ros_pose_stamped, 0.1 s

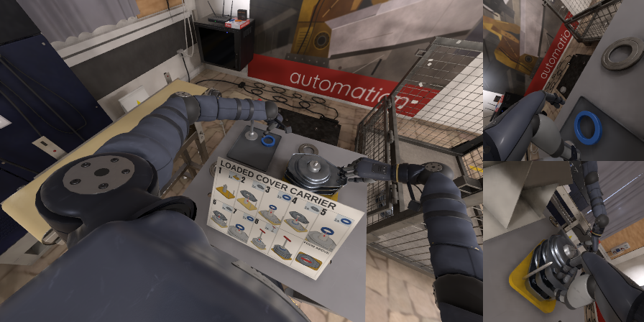R 622 -84 796, 16 30 -94, -30 92 25, 18, tips 15 30 125, 23 63 126, 6 63 125, -10 40 66, -21 39 60. L 686 309 774, 2 25 -97, -100 9 0, 90, tips 15 6 124, 24 -99 126, 6 -99 125, -10 -41 66, -21 -39 60. Base. Head 38 54. Camera 108 45 1356, 46 36 -81, 62 -79 0
right_pose: {position: {x: 0.6216, y: -0.0838, z: 0.7956}, orientation: {x: -0.138, y: 0.975, z: 0.141, w: 0.103}}
right_gripper: {position: 0.0179}
right_thumb: {thumb_x: 0.0152, thumb_y: 0.0304, thumb_z: 0.1246}
right_index: {index_x: 0.0234, index_y: 0.0634, index_z: 0.1258}
right_middle: {middle_x: 0.0061, middle_y: 0.0631, middle_z: 0.1250}
right_ring: {ring_x: -0.0098, ring_y: 0.0396, ring_z: 0.0663}
right_little: {little_x: -0.0210, little_y: 0.0389, little_z: 0.0598}
left_pose: {position: {x: 0.6861, y: 0.3092, z: 0.7739}, orientation: {x: -0.669, y: 0.732, z: 0.086, w: 0.095}}
left_gripper: {position: 0.0899}
left_thumb: {thumb_x: 0.0149, thumb_y: 0.0057, thumb_z: 0.1241}
left_index: {index_x: 0.0240, index_y: -0.0994, index_z: 0.1255}
left_middle: {middle_x: 0.0065, middle_y: -0.0991, middle_z: 0.1249}
left_ring: {ring_x: -0.0101, ring_y: -0.0406, ring_z: 0.0659}
left_little: {little_x: -0.0212, little_y: -0.0388, little_z: 0.0598}
base: {forward: 0.0000, left: 0.0000, turn_left: 0.000}
head: {pan: 0.664, tilt: 0.942}

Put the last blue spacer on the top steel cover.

right_pose: {position: {x: 0.6218, y: -0.0837, z: 0.7965}, orientation: {x: -0.138, y: 0.975, z: 0.141, w: 0.103}}
right_thumb: {thumb_x: 0.0154, thumb_y: 0.0304, thumb_z: 0.1247}
right_index: {index_x: 0.0235, index_y: 0.0636, index_z: 0.1253}
right_middle: {middle_x: 0.0061, middle_y: 0.0638, middle_z: 0.1253}
right_ring: {ring_x: -0.0099, ring_y: 0.0397, ring_z: 0.0663}
right_little: {little_x: -0.0216, little_y: 0.0388, little_z: 0.0597}
left_pose: {position: {x: 0.6863, y: 0.3093, z: 0.7717}, orientation: {x: -0.669, y: 0.733, z: 0.086, w: 0.095}}
left_gripper: {position: 0.0896}
left_thumb: {thumb_x: 0.0150, thumb_y: 0.0050, thumb_z: 0.1242}
left_index: {index_x: 0.0239, index_y: -0.0985, index_z: 0.1256}
left_middle: {middle_x: 0.0064, middle_y: -0.0993, middle_z: 0.1249}
left_ring: {ring_x: -0.0102, ring_y: -0.0406, ring_z: 0.0654}
left_little: {little_x: -0.0210, little_y: -0.0387, little_z: 0.0599}
